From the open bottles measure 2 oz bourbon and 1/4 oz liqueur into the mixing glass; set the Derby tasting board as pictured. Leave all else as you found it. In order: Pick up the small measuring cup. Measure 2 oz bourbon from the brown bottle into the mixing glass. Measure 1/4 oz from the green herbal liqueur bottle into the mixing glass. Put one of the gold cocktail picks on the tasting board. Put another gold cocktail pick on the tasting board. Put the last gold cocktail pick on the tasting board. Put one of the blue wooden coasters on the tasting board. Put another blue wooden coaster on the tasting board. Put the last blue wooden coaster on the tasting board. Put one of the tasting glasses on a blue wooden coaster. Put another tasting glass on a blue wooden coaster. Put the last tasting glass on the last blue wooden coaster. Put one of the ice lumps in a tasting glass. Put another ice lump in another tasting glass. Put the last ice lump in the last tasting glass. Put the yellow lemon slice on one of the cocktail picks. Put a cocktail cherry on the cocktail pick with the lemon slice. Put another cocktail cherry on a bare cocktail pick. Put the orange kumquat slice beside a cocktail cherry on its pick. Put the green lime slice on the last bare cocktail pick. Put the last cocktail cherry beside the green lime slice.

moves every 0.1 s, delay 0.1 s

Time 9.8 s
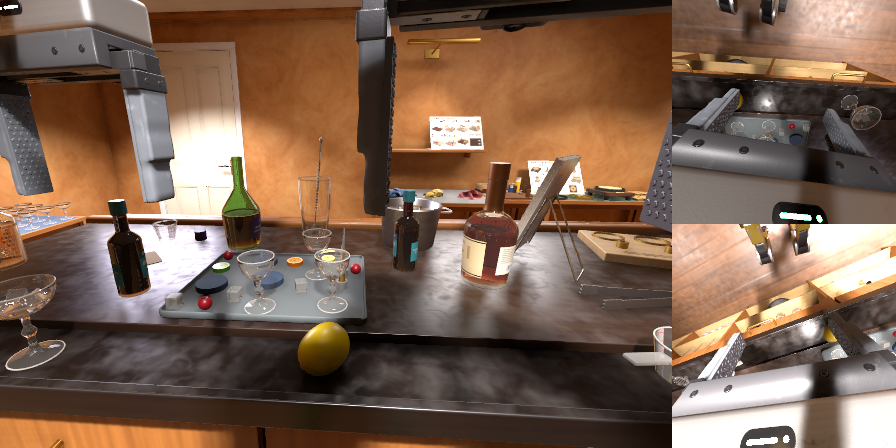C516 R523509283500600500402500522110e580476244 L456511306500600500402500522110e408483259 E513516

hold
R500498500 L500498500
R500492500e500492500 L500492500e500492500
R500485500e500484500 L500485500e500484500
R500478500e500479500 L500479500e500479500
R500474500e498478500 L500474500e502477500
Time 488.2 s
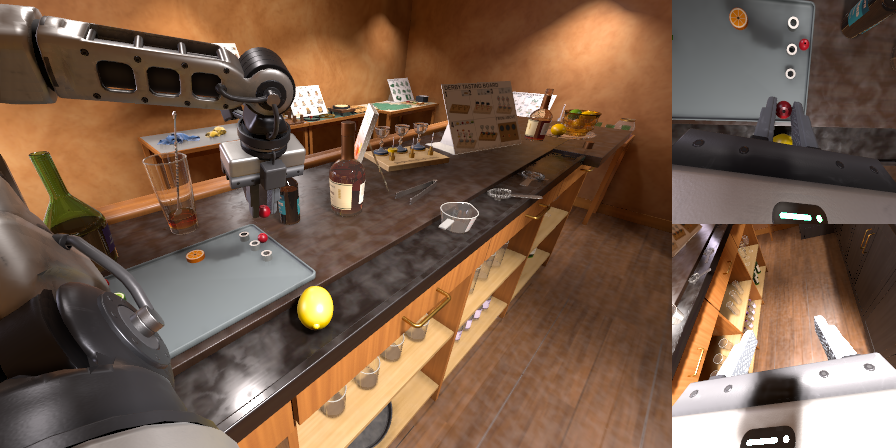C530 R635535269554553565577500436076e609522160 L472559363481594529584500554020e417500310 E548530

B573500501
B574500502
B575500502
B576501501
B577501501
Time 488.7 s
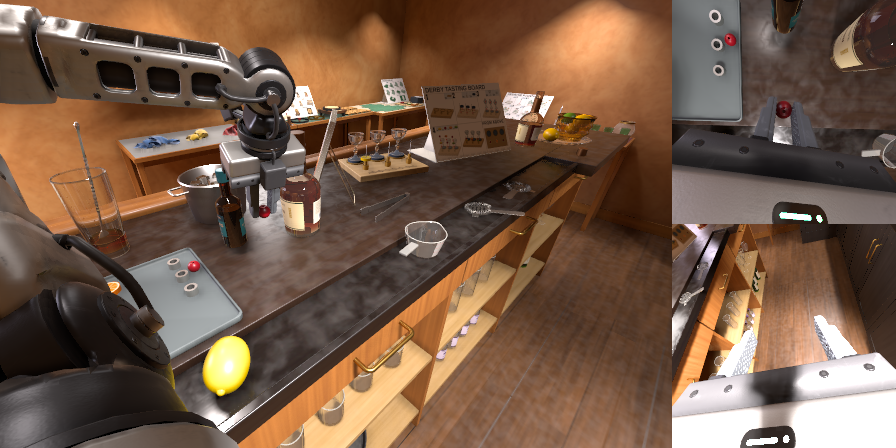C530 R635535269554553565577500436076e609522160 L472559363481594529584500554020e416500310 E548530

B577500501
B577500502
B576500502
B576500502
B575500501
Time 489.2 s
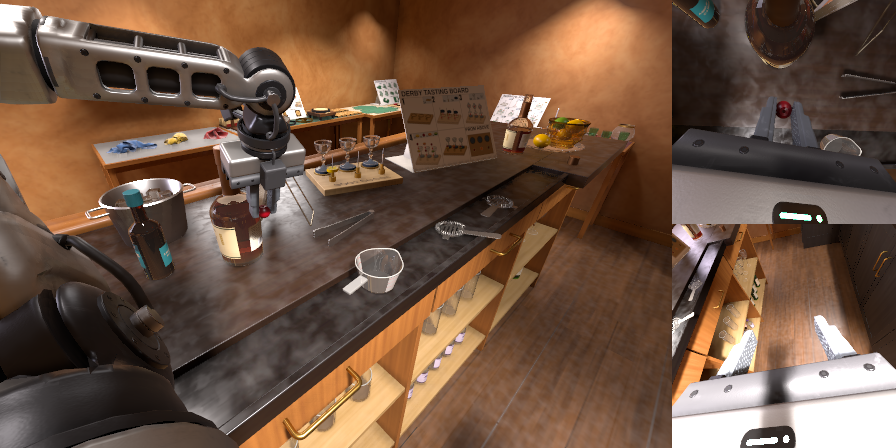C530 R635535269554553565577500436076e609522160 L472559363481594529584500554020e416500310 E548530

B574500501
B572500501
B570500502
B568500501
B566500501
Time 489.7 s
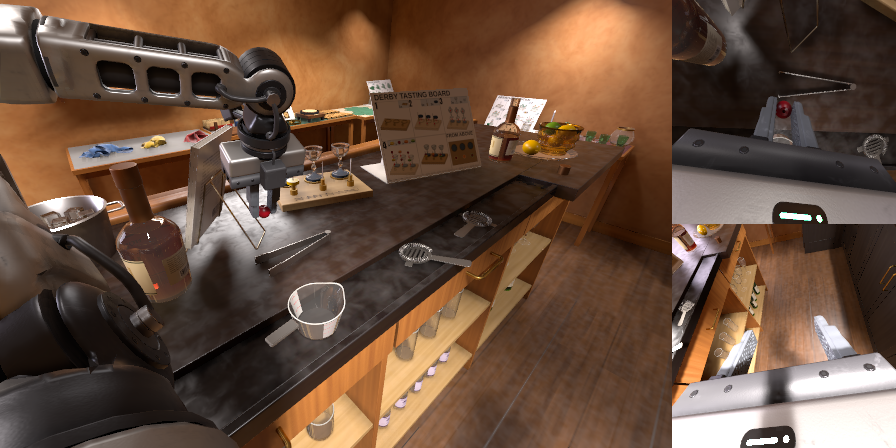C530 R635535269554553565577500436076e609522160 L472559363481594529584500554020e417500310 E548530

B564500501
B561500502
B557500501
B554500501
B551500501
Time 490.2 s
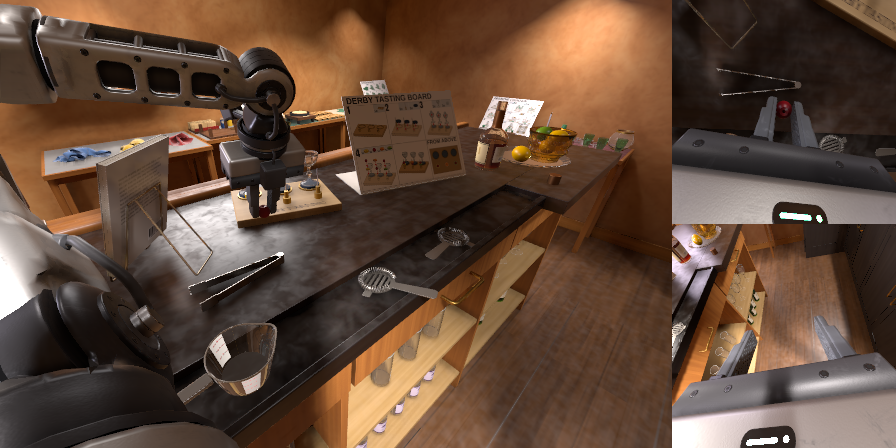C530 R635535269554553565577500436076e610522161 L472559363481594529584501554020e417500311 E548530

B548500501
B544500501
B539500501
B535500501
B531500500
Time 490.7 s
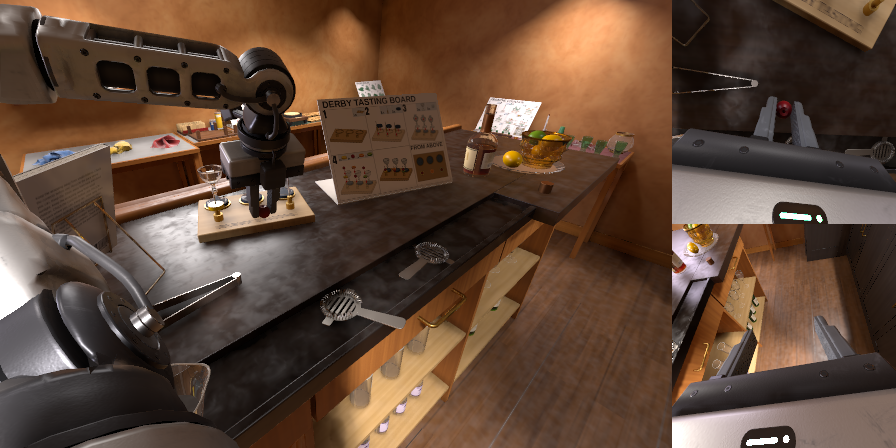C530 R635535269554553565577500436076e610522161 L472559363481594529584501554020e418500311 E548530

B527500500
B523500500
B518500501
B513500501
B508500500
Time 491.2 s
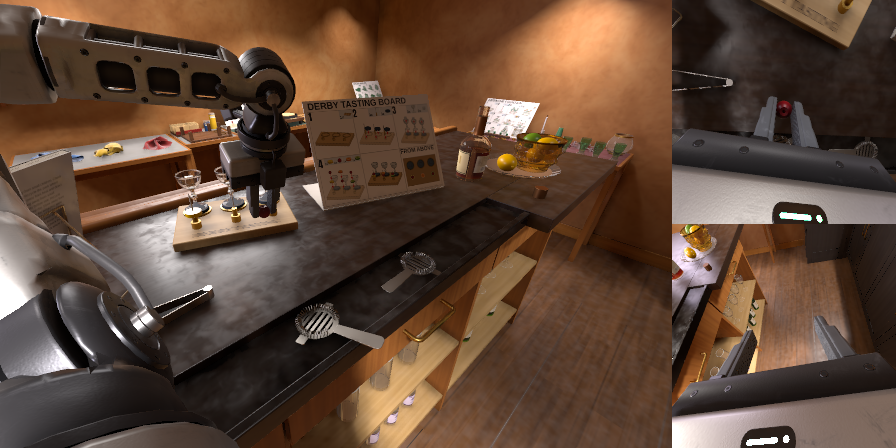C530 R635535269554553565577500436076e611522162 L472559363481594529584501554020e419500312 E548530

B504500500
hold
hold
hold
hold
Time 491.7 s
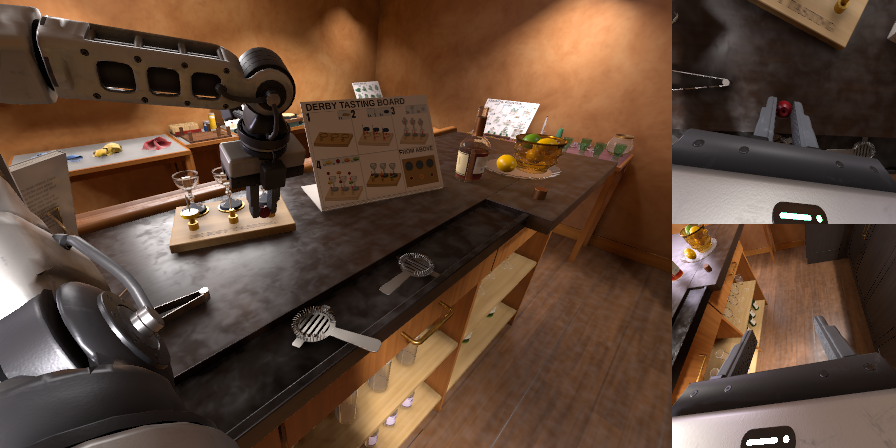C530 R635535269554553565577500436076e612522163 L472559363481594529584500554020e419500313 E548530

hold
hold
hold
B503500497
B510500490
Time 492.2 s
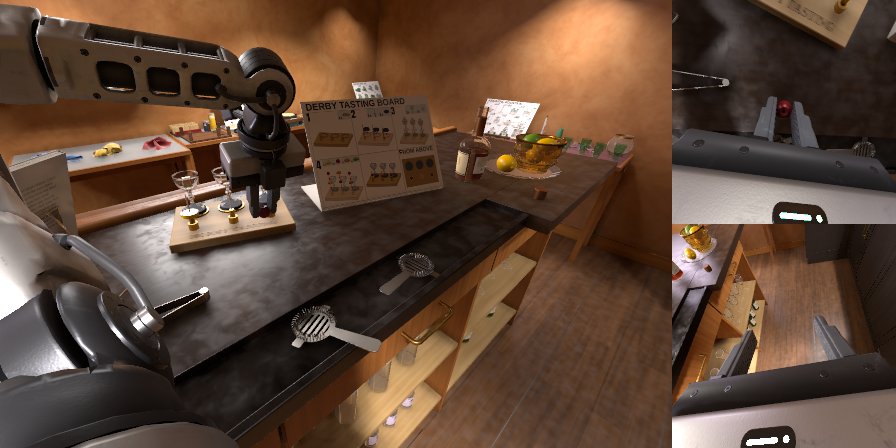C530 R635535269554553565577500436076e612522163 L472559363481594529584500554020e419500313 E548530

L500500501 B515500485
B512500489
hold
L498499498
hold
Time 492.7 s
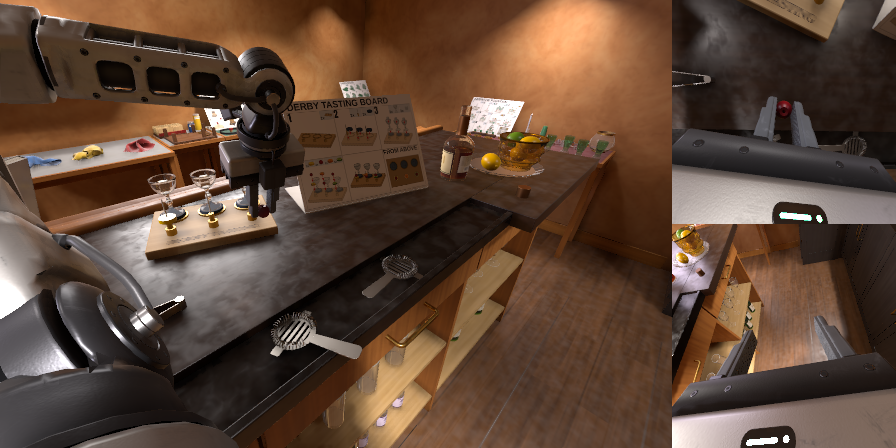C530 R635535269554553565577500436076e612522163 L471559363481594528584501554020e419500313 E548530

hold
hold
hold
hold
hold
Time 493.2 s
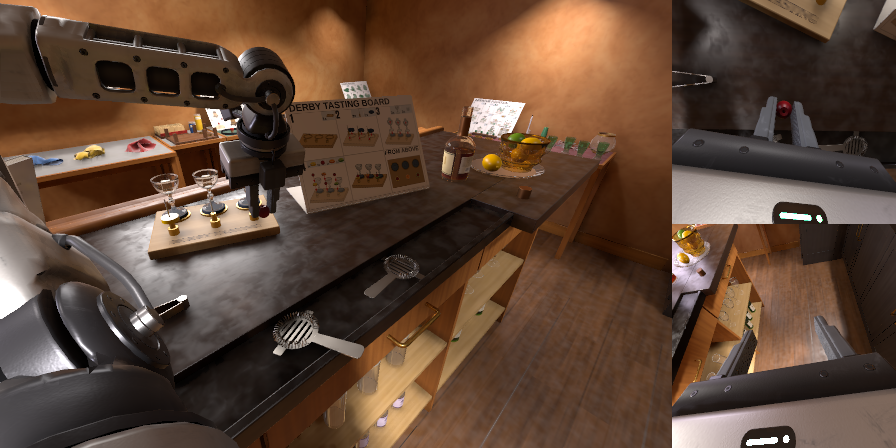C530 R635535269554553565577500436076e612522163 L471559363481594529584500554020e419500313 E548530

L489500506
L476500511
L464500516
L457500520
L454500522
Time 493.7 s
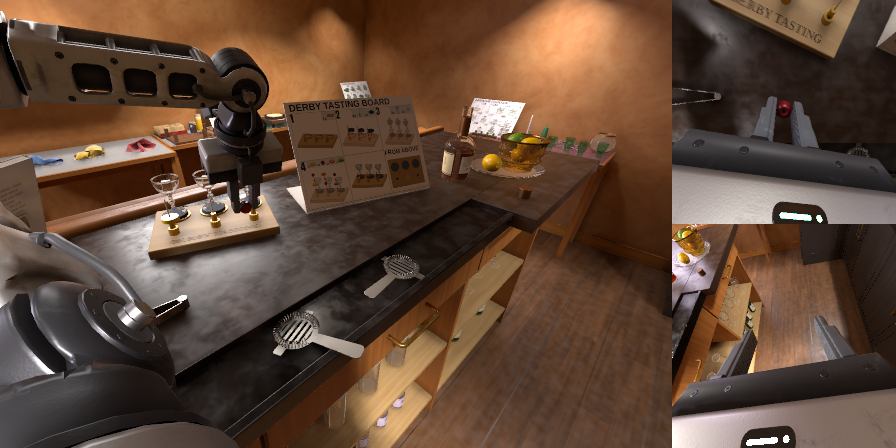C530 R635535269554553565577500436076e612522163 L460559369482594529584500554020e415501309 E548530

L454500522
L453499522
L453499522
L454500522
L454500522500500500500
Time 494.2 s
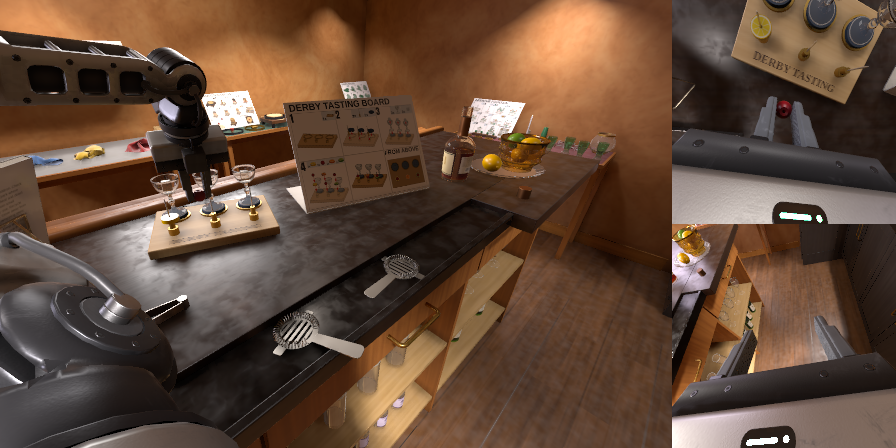C530 R635535269554553565577500436076e612522163 L435559380482594528584500554020e410502302 E548530

L454500523
L456501521
L468506515
L481510510
L492508505
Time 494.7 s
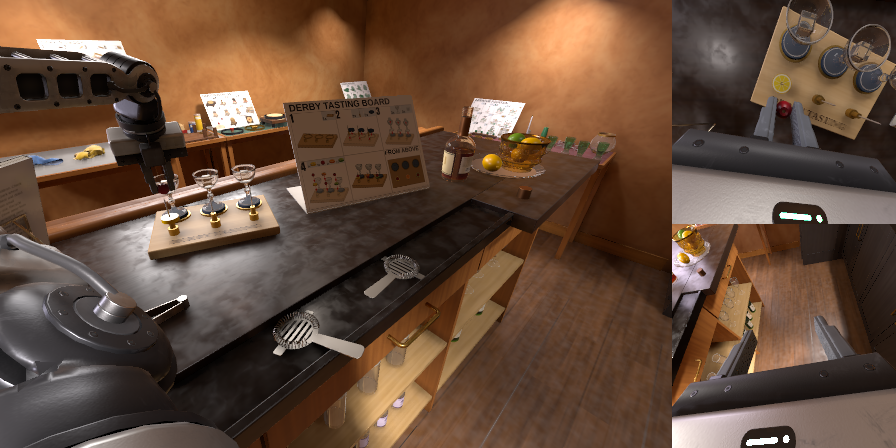C530 R635535269554553565577500436076e612522163 L414561390482594528584500554020e409506304 E548530

hold
hold
hold
hold
hold
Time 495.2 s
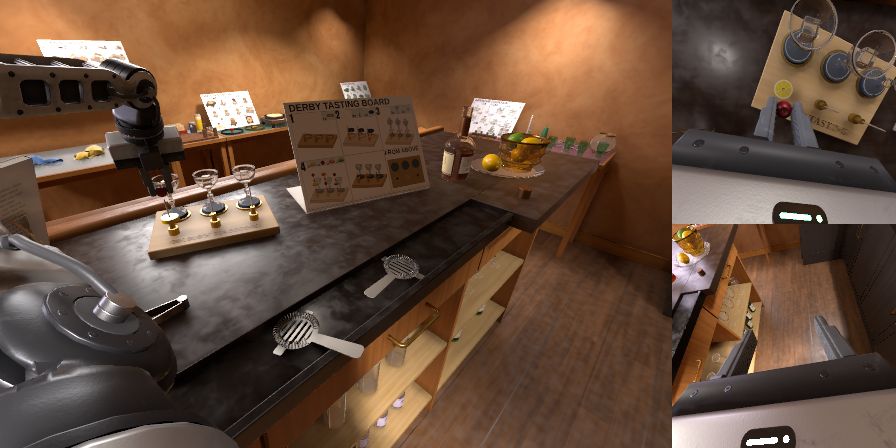C530 R635535269554553565577500436076e612522163 L413562391482594528584500554020e409507305 E548530

L496502506
L492504512
L492506513
L494507509
L497506504501501500500
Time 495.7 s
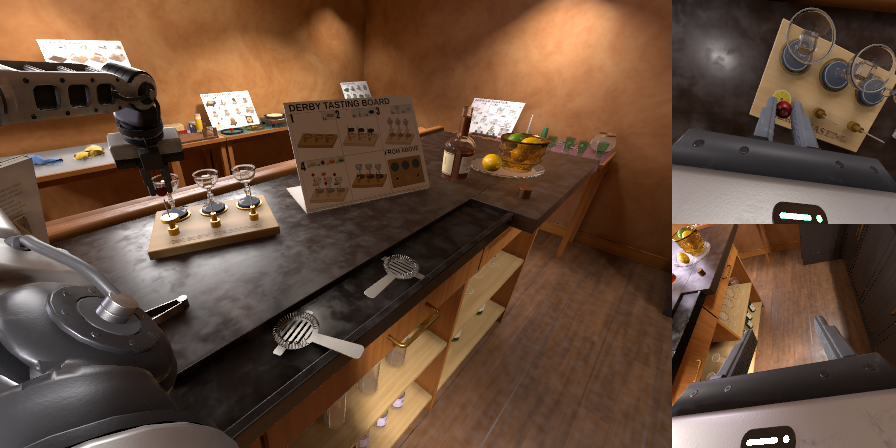C530 R635535269554553565577500436076e612522163 L410564395482594528584500554020e410509308 E548530

L499506501
L500506500
L500505500
L500503500
hold
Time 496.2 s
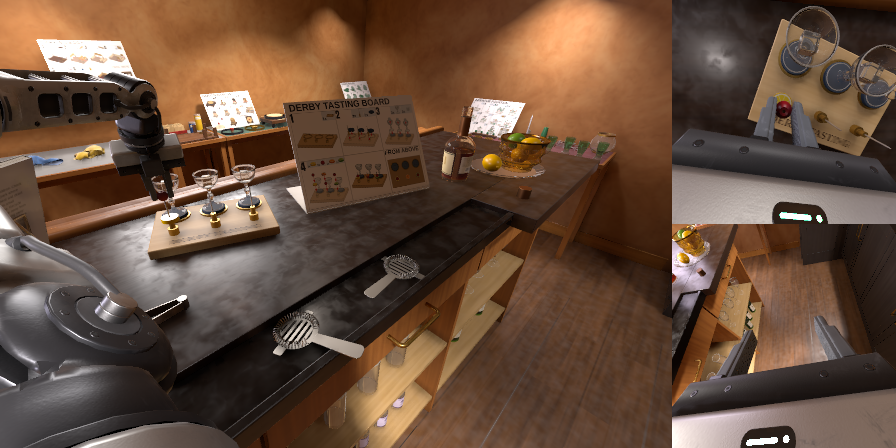C530 R635535269554553565577500436076e612522163 L410567396482594529585500553020e410510308 E548530

hold
L500506500
L500512500
L501514500
L501514500
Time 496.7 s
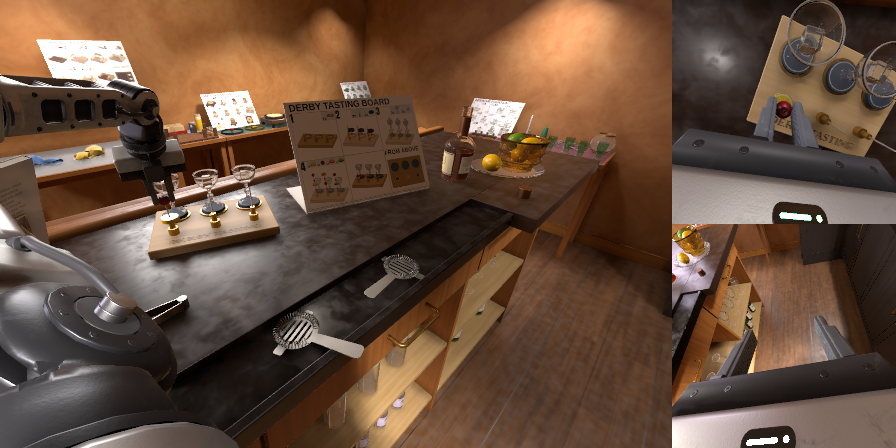C530 R635535269554553565577500436076e612522163 L410570396482594529585500553020e410511309 E548530

L500513500
L500512500
L500509500
L500507500
hold
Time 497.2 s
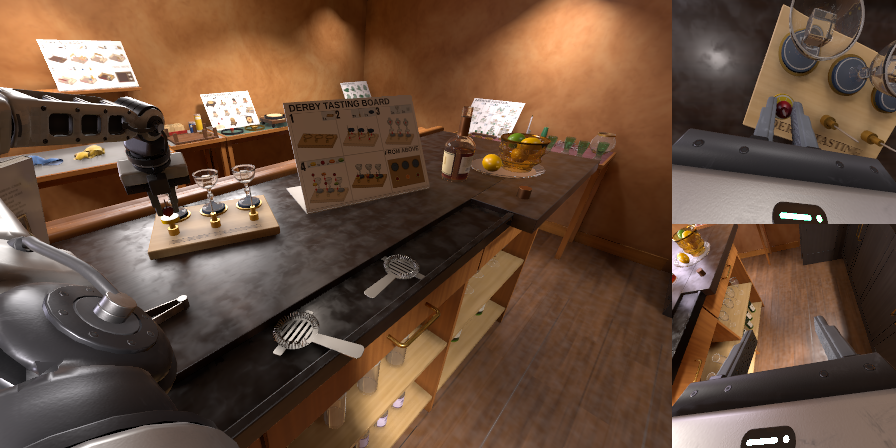C530 R635535269554553565577500436076e612522163 L410576396482594529585500553020e410512309 E548530

L500501500500500500511
hold
hold
hold
L500499500
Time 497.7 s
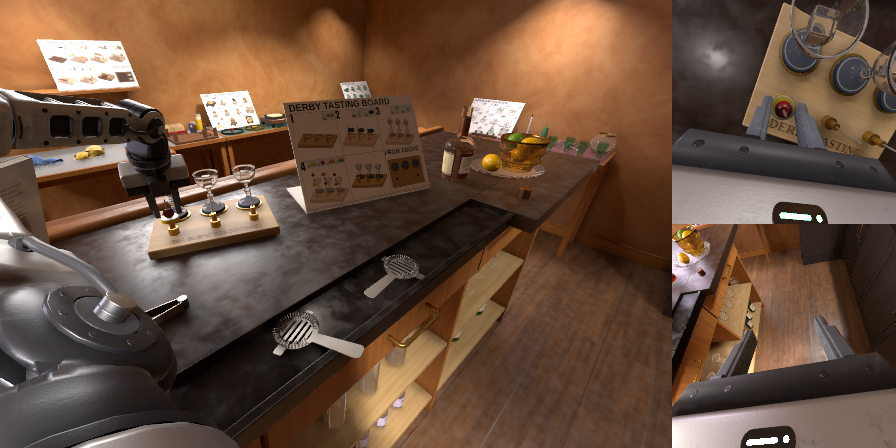C530 R635535269554553565577500436076e612522163 L410577396482594529585500553031e410512309 E548530

L500491500
L500481500e499499498
L502468499500501500500
L507462496500503500500
L520470488501508500500
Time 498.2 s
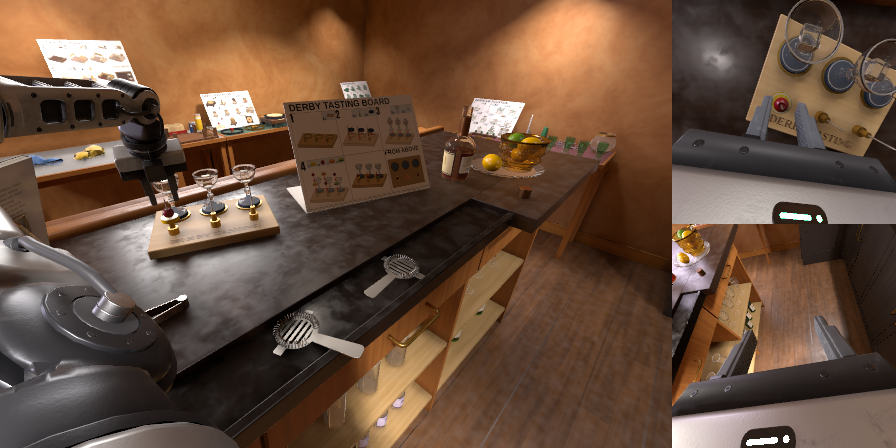C530 R635535269554553565577500436076e612522163 L410567395482594530585499552031e410511308 E548530

L534483481502514500500
L541491477502517500500
L542493476502518499500
L543494476502518499500e493497483
L543493476502518499500e493500486
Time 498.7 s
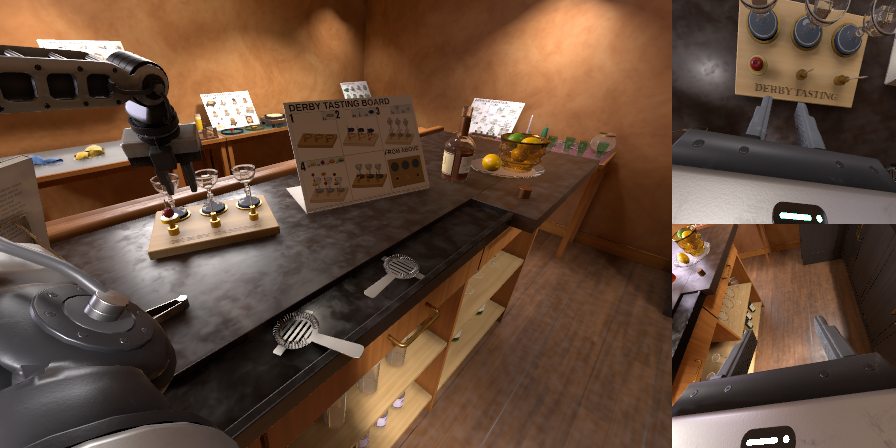C530 R635535269554553565577500436076e612522163 L429559385491593536596498528031e407505299 E548530

L543493476502518499500e495501489
L543493476502518499500
L543494476502518499500
L542493476502518499500
L542493476502518499500
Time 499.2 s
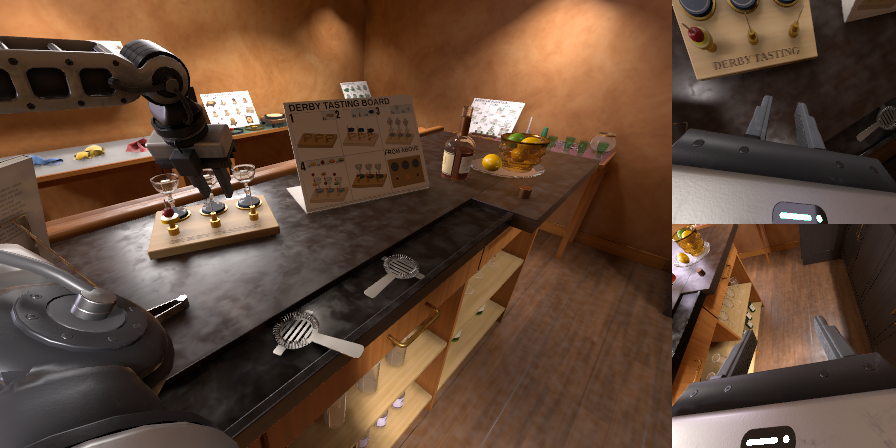C530 R635535269554553565577500436076e612522163 L452555372505591541600497495031e405505293 E548530

L541493476502517500500
L536494479502515500500
L528496484501512499500
L516498491500507499500
hold
